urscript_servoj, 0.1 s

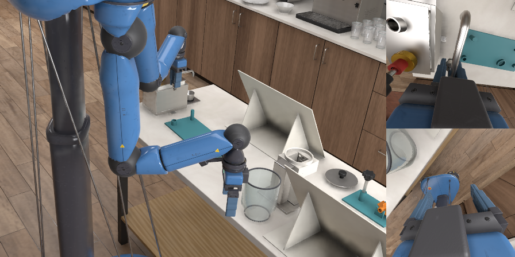R joints 0 -5 118 0 -113 0, 390 -214 163, 0 0 -100, 0 -100 0, 94. L joints 70 11 101 0 -111 -37, 220 605 169, 0 0 -100, 54 -84 0, 24. Torso joints 797. Base. Camera 200 -1380 1067, 5 87 -49, 100 -2 6
servoj([-0.0036, -0.0951, 2.0672, 0.0023, -1.9689, 0.0017]) # right
rq_move(0) # right
servoj([1.2260, 0.1888, 1.7553, 0.0008, -1.9452, -0.6494]) # left
rq_move(191) # left
set_torso([0.797])
set_base([0.000, 0.000, 0.0000])

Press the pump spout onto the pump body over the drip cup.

servoj([1.2655, 0.3186, 1.6615, 0.0032, -1.9804, -0.6815]) # left
rq_move(251) # left
set_base([0.000, 0.000, -0.0001])
